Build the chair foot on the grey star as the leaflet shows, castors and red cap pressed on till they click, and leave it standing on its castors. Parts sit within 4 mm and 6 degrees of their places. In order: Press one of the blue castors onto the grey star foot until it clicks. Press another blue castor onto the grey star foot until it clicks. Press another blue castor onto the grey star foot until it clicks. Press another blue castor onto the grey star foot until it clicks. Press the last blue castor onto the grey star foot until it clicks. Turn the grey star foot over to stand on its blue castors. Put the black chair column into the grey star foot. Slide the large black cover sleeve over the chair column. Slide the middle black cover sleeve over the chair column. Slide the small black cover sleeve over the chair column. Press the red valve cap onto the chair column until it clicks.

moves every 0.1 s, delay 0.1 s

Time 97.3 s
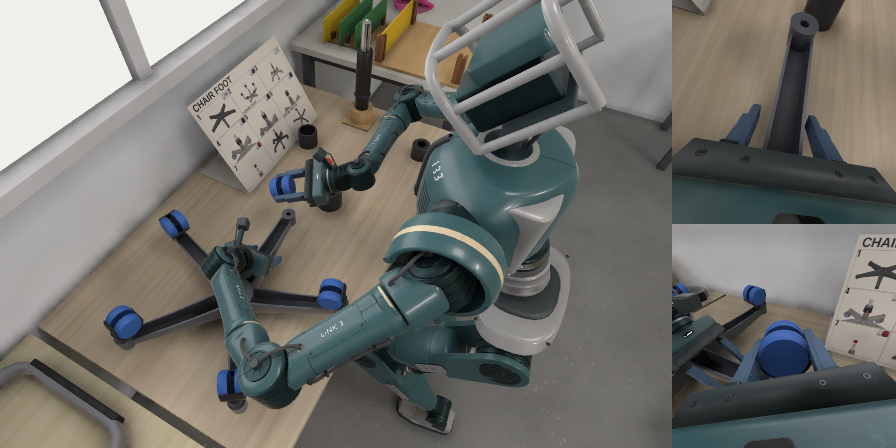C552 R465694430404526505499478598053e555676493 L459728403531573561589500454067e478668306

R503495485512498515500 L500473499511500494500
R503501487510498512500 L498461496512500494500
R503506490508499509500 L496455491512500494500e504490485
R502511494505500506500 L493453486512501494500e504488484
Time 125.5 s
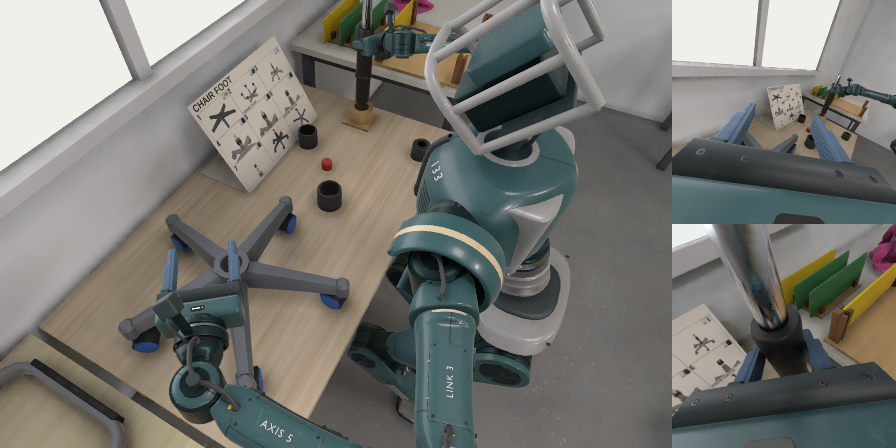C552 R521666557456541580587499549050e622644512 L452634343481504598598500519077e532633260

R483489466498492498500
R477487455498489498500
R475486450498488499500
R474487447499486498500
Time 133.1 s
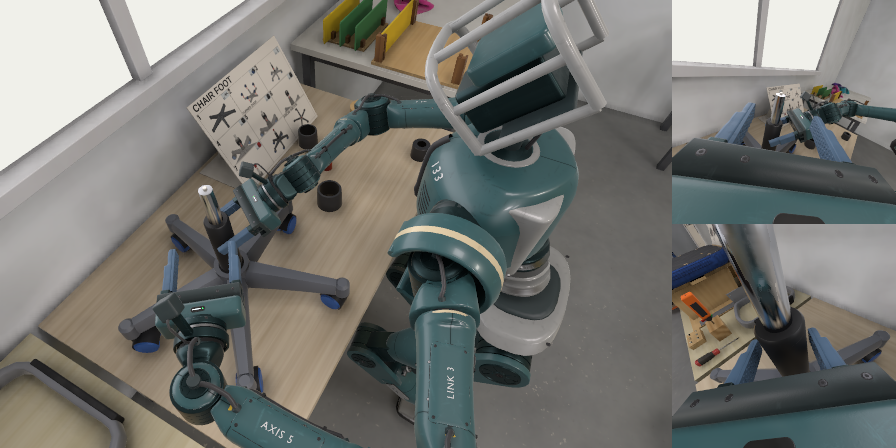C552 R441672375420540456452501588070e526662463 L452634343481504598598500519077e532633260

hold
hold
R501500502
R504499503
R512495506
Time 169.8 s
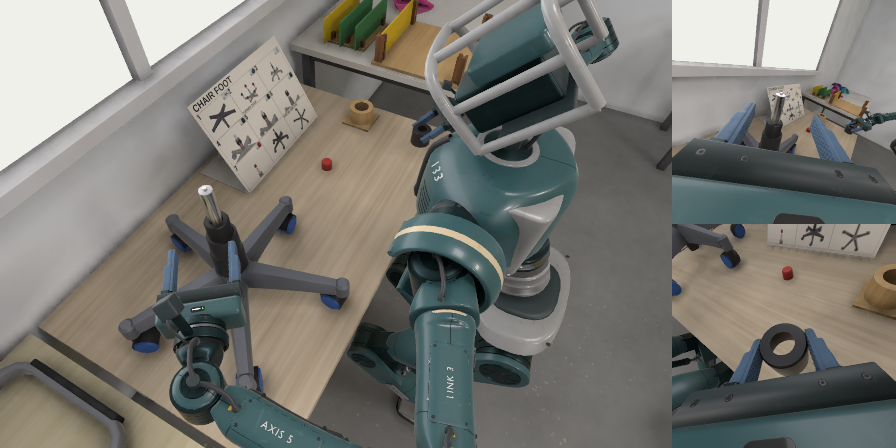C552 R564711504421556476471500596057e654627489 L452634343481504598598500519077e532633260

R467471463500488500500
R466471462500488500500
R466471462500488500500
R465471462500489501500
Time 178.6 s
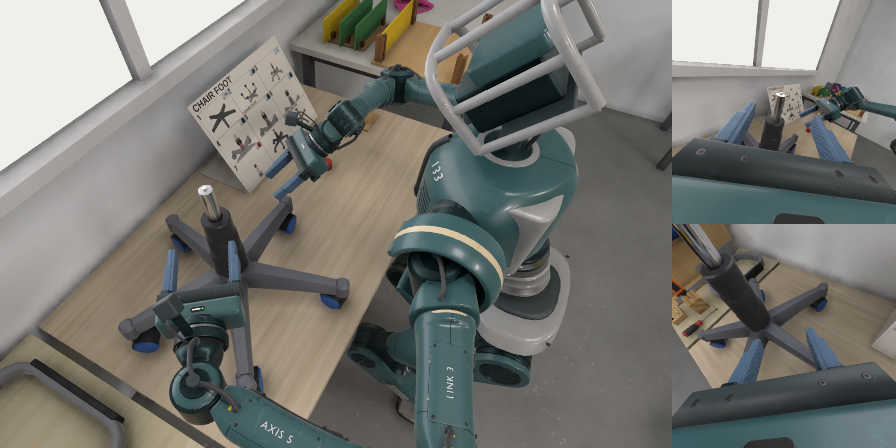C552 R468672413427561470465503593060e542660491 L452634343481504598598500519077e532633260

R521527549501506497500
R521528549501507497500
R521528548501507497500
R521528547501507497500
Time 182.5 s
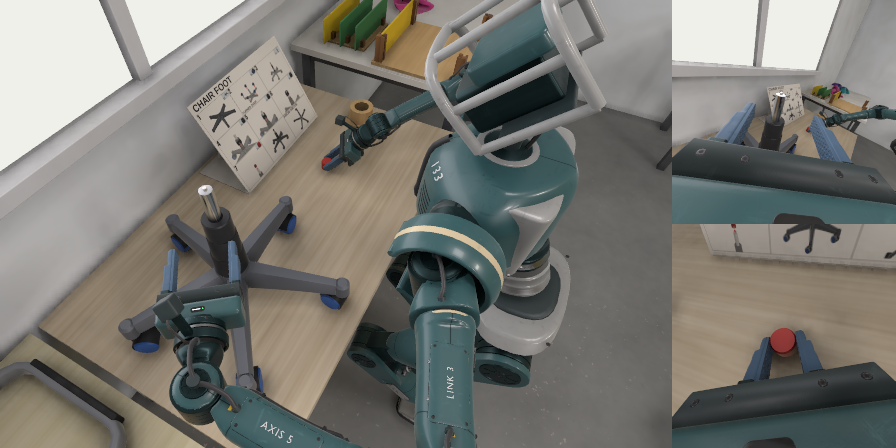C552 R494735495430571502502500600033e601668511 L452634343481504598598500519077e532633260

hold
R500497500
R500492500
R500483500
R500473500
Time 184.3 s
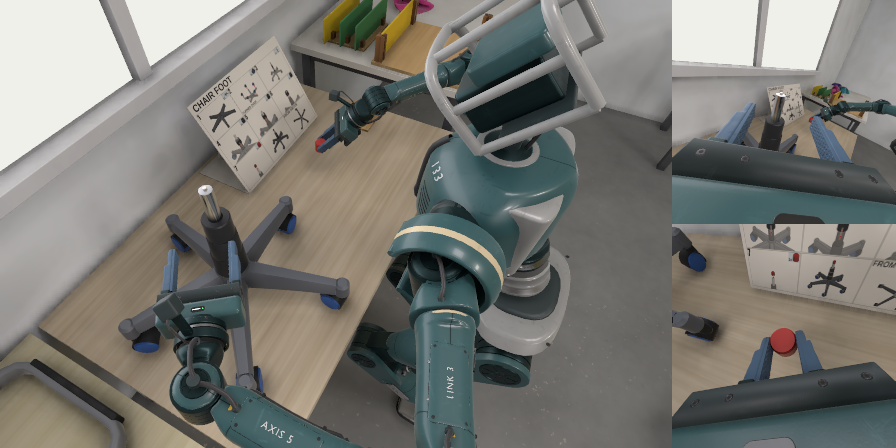C552 R489706485430571498498500600033e598659514 L452634343481504598598500519077e532633260

R483459463500495499500
R482459462500495499500
R482460461500495500500
R482460461500495500500e458487493
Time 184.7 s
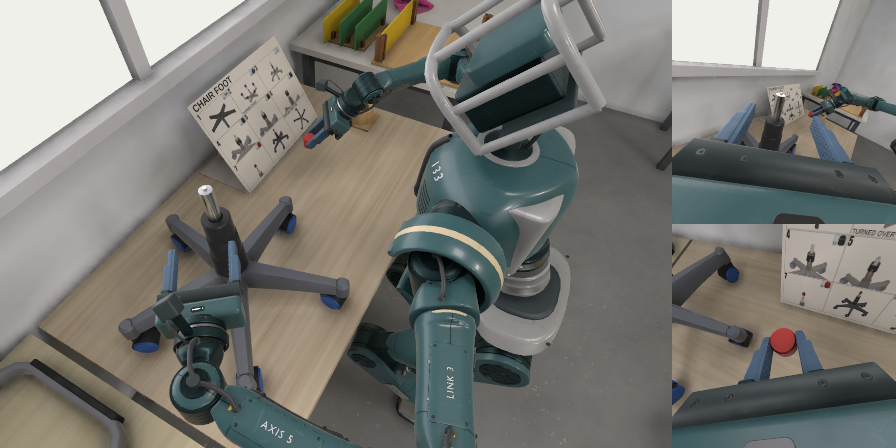C552 R482688469431572494491500600033e584657513 L452634343481504598598500519077e532633260

R481461460500495500500e456483490
R481461460500494500500
R481462459500494500500
R481463458500494501500
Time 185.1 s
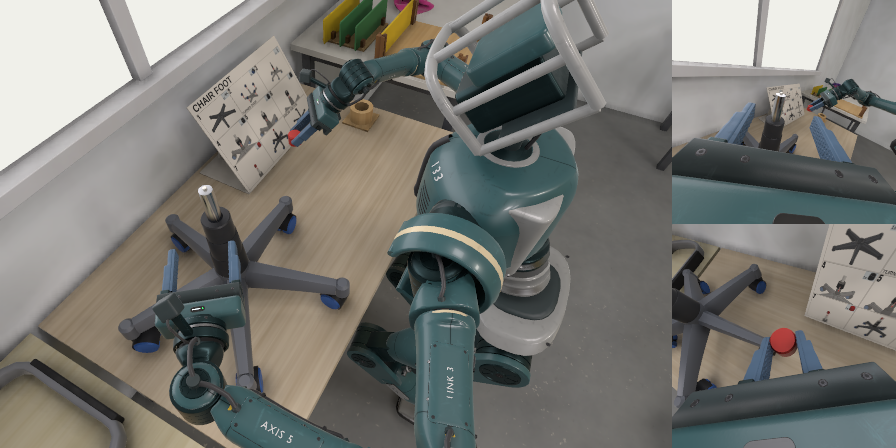C552 R475671452432572488483500599033e566651509 L452634343481504598598500519077e532633260

R480464457500495501500
R480465457500495500500
R479465456500494500500
R479466456500494501500
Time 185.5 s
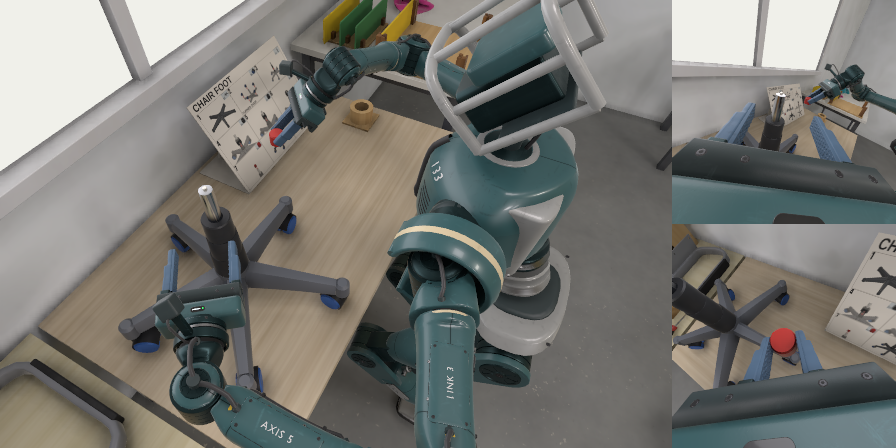C552 R467656434433572483475500597033e548643499 L452634343481504598598500519077e532633260

R479468455499494501500
R479469454499494501500
R478470453500494501500
R478471452500494502500
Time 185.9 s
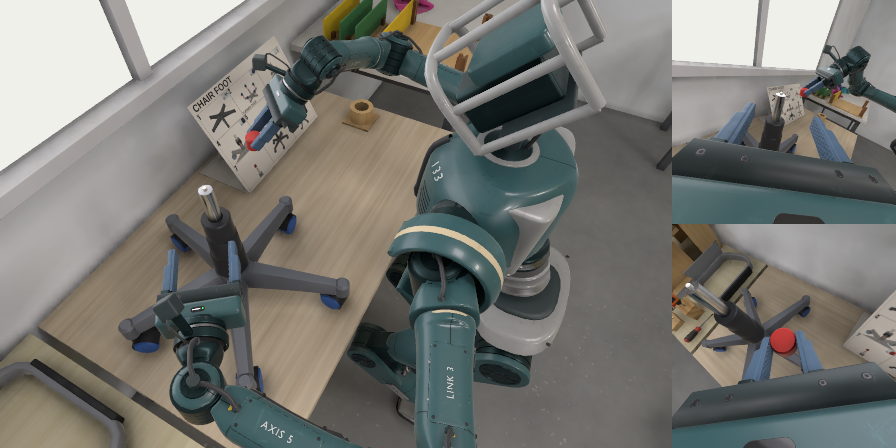C552 R458643415435572477467501594033e534634485 L452634343481504598598500519077e532633260

R477473452500493502500
R477475451499493502500
R477480452499494501500
R480488457500495502500
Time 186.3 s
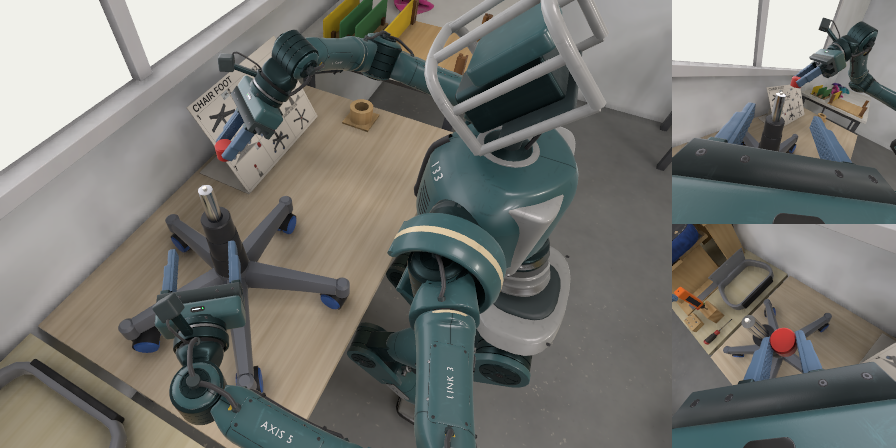C552 R449632395437571470458500591033e525625466 L452634343481504598598500519077e532633260

R483497465500496502500
R489505479499497501500
R494510490
R498508497
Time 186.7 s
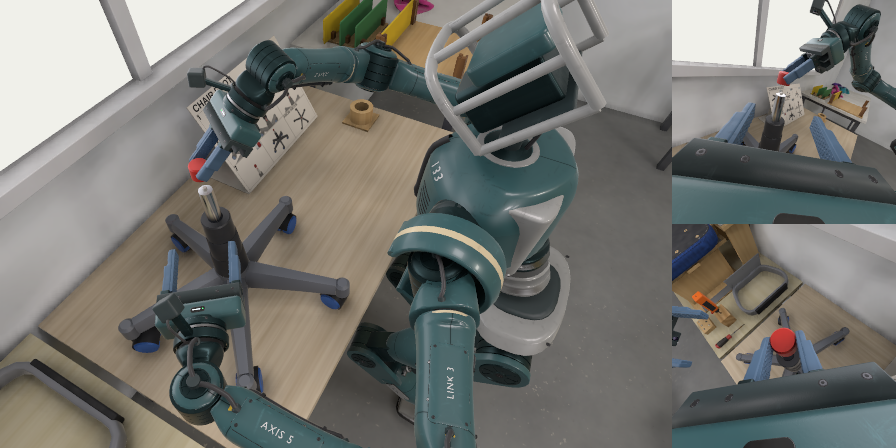C552 R443630380438571466452500588033e522622451 L452634343481504598598500519077e532633260

hold
hold
hold
hold
R501502500501500500500
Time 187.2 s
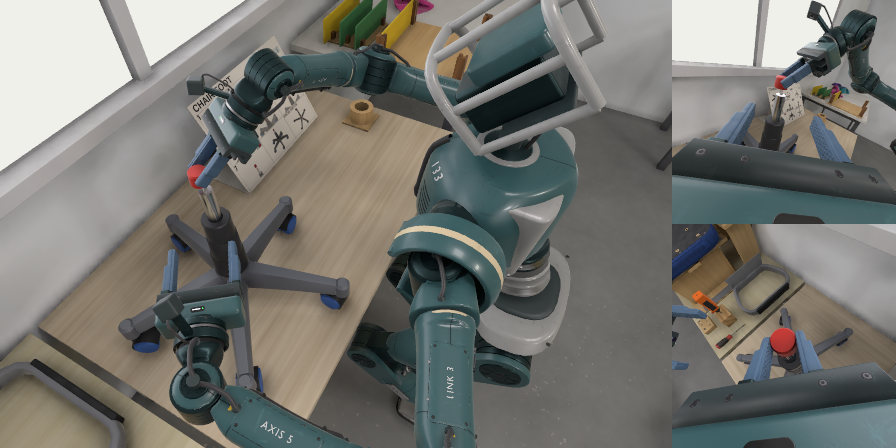C552 R442632379438570466452501588033e522624451 L452634343481504598598500519077e532633260

R502504499
R503506498
R503507498500499499500
R502507498
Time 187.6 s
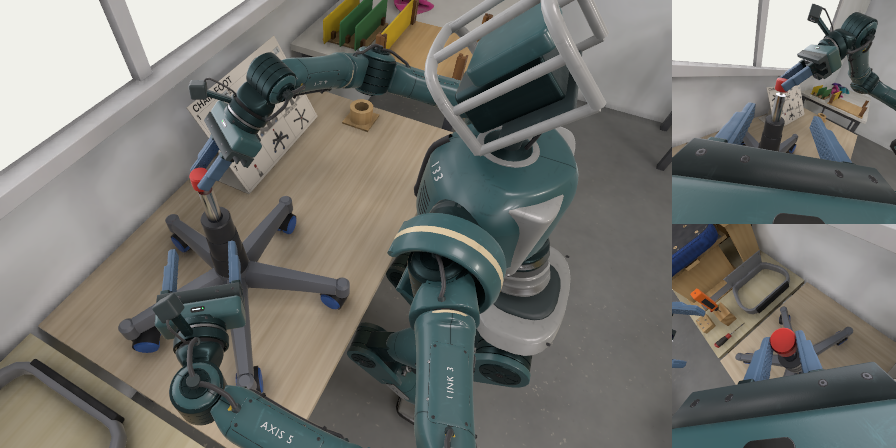C552 R443634378438571466452500588033e522624451 L452634343481504598598500519077e532633260

R501507499
R500507500501500500500
R500507500
R500508500
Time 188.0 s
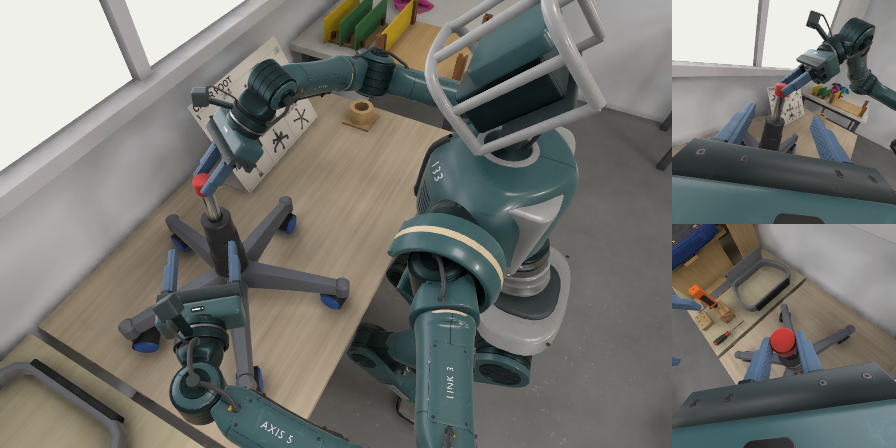C552 R444637378439571466451499587033e521626451 L452634343481504598598500519077e532633260

R500509500
R500510500
R500510500
R500509500
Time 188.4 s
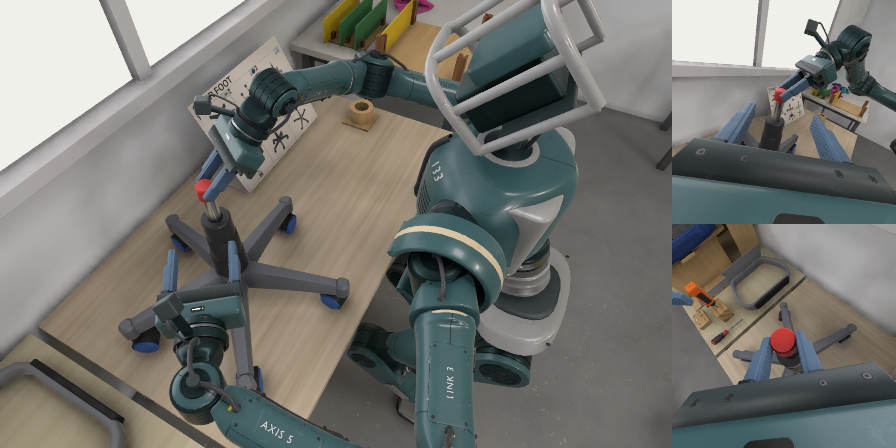C552 R444640378438571466451499587033e521627452 L452634343481504598598500519077e532633260

R500510500
hold
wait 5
R499507500
R499505500
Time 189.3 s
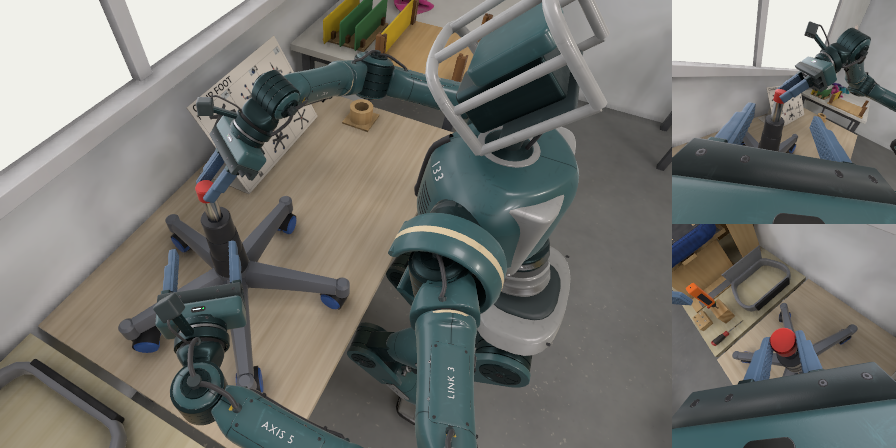C552 R444640378438570466451499587033e521628453 L452634343481504598598500519077e532633260

R500502500
R500500501
R500498501
hold
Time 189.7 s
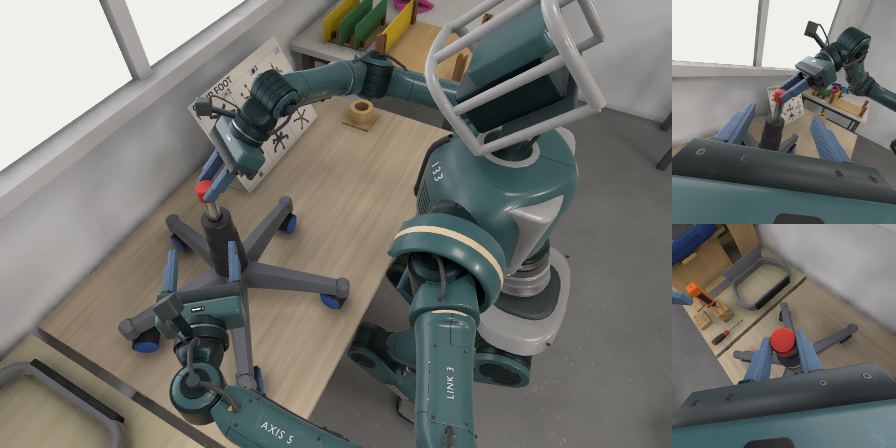C552 R444640378438571465451500587033e521628453 L452634343481504598598500519077e532633260

hold
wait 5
R500499500
R501499500501500500527
hold
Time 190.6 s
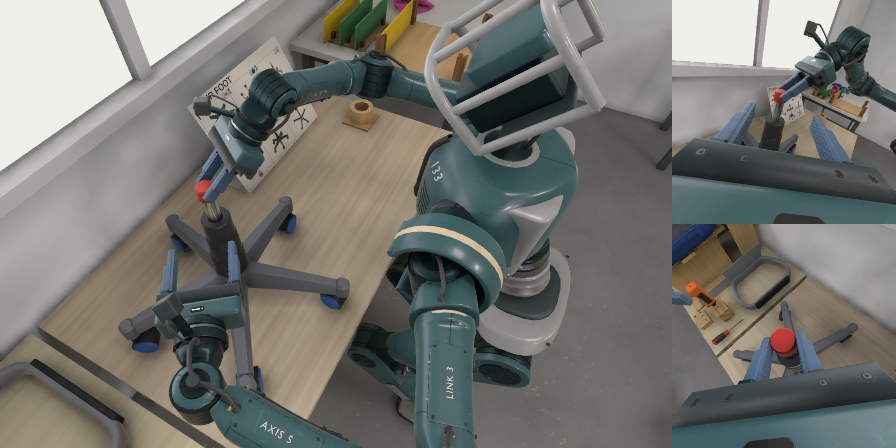C552 R444640378439571465451500587033e521628452 L452634343481504598598500519077e532633260

R500500501
hold
hold
hold
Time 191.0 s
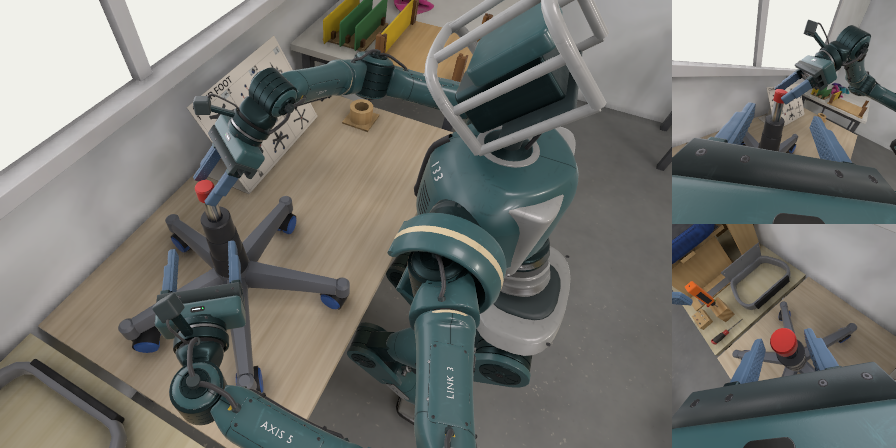C552 R444640378439572466451500587060e521628452 L452634343481504598598500519077e532633260

R501500500
R502500501
R505498503
R513496507
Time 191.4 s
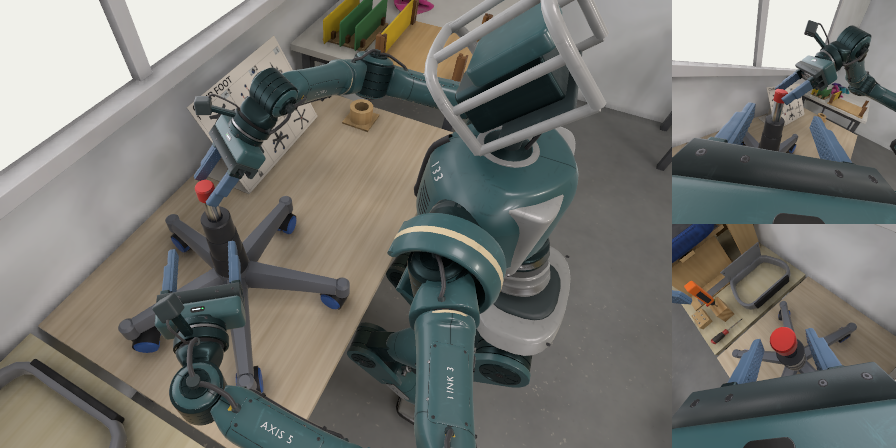C552 R444640378439572466451499587060e521628453 L452634343481504598598500519077e532633260

R522493511
R531491516
R538490520
R543492522
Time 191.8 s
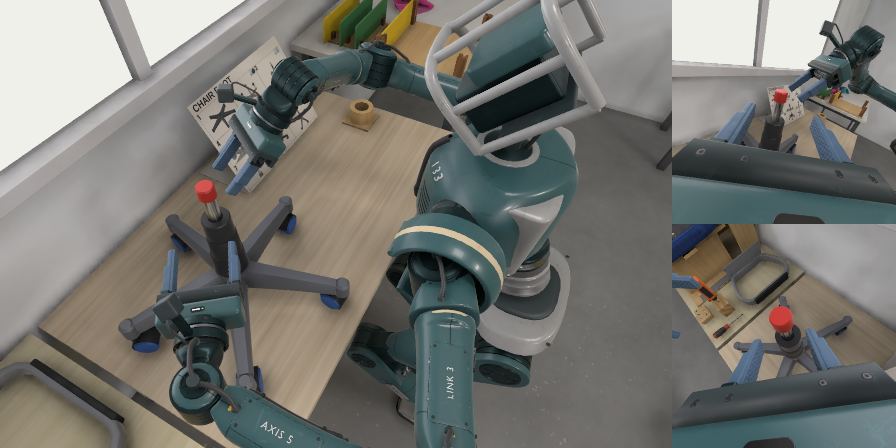C552 R454637384439571466451499587060e523627461 L452634343481503598598500519077e532633260

R544495523
R539498521
R532500517
R519501509
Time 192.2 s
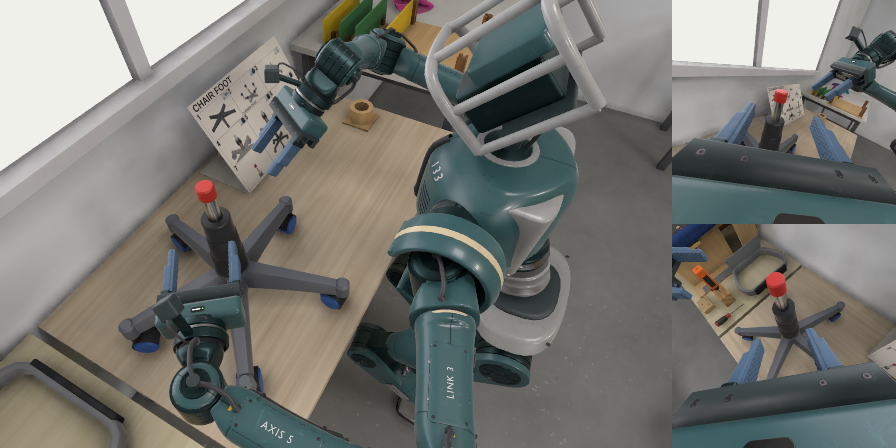C552 R471634393438571466451499587060e529627475 L452634343481503598598500519077e532633260

hold
hold
hold
R500500500
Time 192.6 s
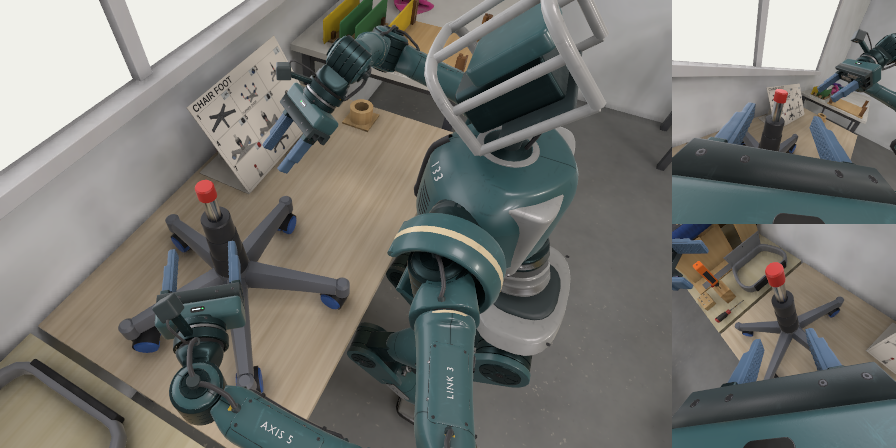C552 R474635395439571466451499587060e531627478 L452634343481504598598500519077e532633260

hold
hold
hold
hold
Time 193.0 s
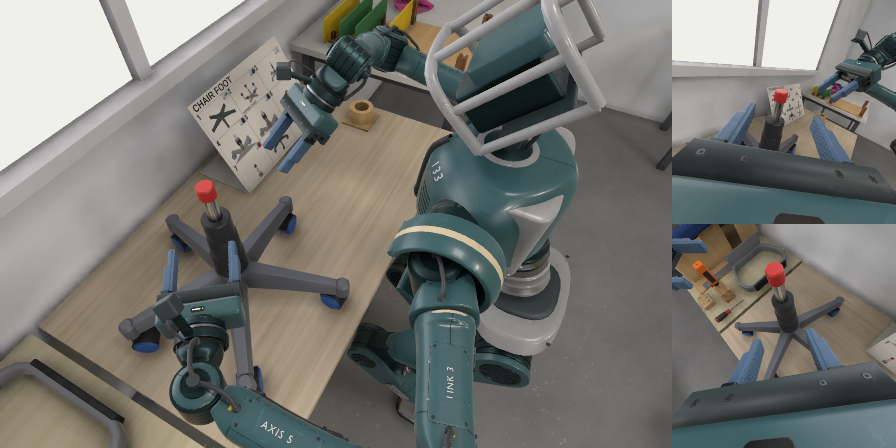C552 R474635395439571466451499587060e531627478 L452634343481504598598500519077e532633260

hold
hold
hold
hold
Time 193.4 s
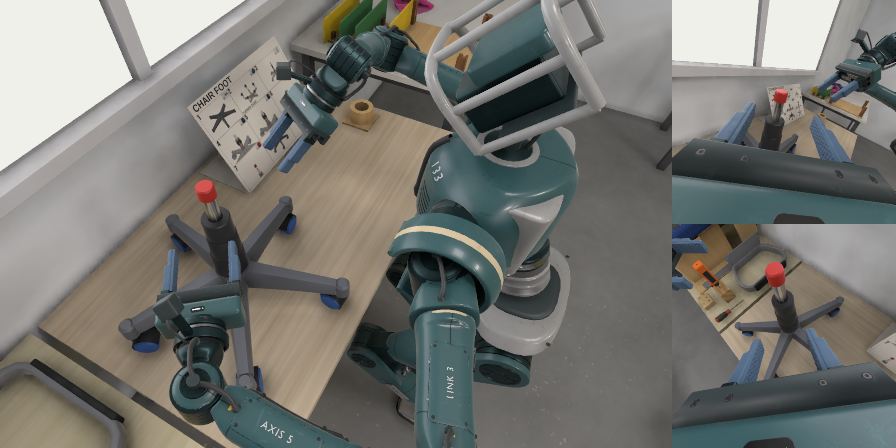C552 R474635395439571466451499587060e531627478 L452634343481504598598500519077e532633260

done
